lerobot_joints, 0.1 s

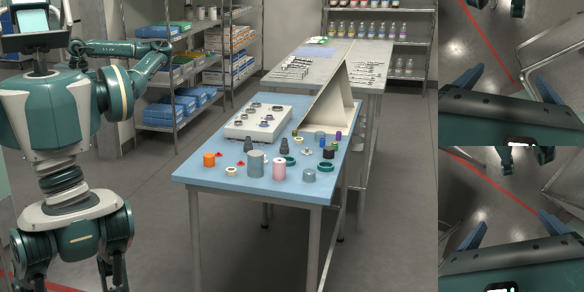R joints 107 48 -83 129 -69 98 -97, 317 -156 222, 0 0 -100, 0 100 0, 110. L joints 97 46 -83 118 -80 98 -107, 384 163 184, 0 0 -100, 0 100 0, 110. Torso joints 381. Base. Camera -1390 135 728, 83 -41 -38, -45 -89 -3
{"right_j1.pos": 106.8, "right_j2.pos": 48.4, "right_j3.pos": -82.9, "right_j4.pos": 129.0, "right_j5.pos": -68.8, "right_j6.pos": 97.9, "right_j7.pos": -97.2, "right_grip.pos": 100, "left_j1.pos": 97.2, "left_j2.pos": 46.3, "left_j3.pos": -83.3, "left_j4.pos": 117.9, "left_j5.pos": -79.9, "left_j6.pos": 98.2, "left_j7.pos": -107.3, "left_grip.pos": 100, "t1.pos": 380.7, "forward.pos": 0.0, "left.pos": 0.0, "turn_left.pos": 0.0}

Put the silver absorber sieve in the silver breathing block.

{"right_j1.pos": 106.9, "right_j2.pos": 48.3, "right_j3.pos": -82.8, "right_j4.pos": 129.2, "right_j5.pos": -68.7, "right_j6.pos": 97.9, "right_j7.pos": -97.0, "right_grip.pos": 100, "left_j1.pos": 97.2, "left_j2.pos": 46.5, "left_j3.pos": -83.2, "left_j4.pos": 118.3, "left_j5.pos": -79.9, "left_j6.pos": 98.1, "left_j7.pos": -107.2, "left_grip.pos": 100, "t1.pos": 380.7, "forward.pos": 36.7, "left.pos": -0.2, "turn_left.pos": -2.7}
